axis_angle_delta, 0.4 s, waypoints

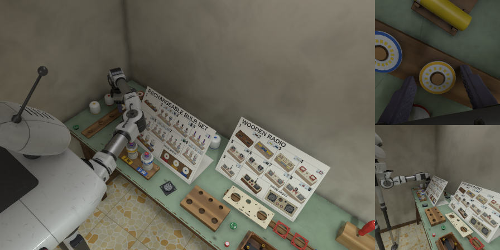R 773 391 30, 0 -1 -100, -76 -64 0, 60. Base. Camera 35 -566 1199, 56 37 -74, 62 -78 7

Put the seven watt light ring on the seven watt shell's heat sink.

position: 0.0 0.0 0.0; gripper: 3.6
